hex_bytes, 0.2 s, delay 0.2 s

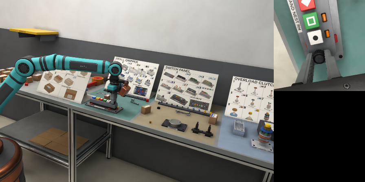R -107 534 1338, 0 100 0, 41 0 91, 22. Base. Camera 601, 3 32 95, 100 -9 0

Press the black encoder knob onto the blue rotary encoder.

7FF801807800800800B22800800800
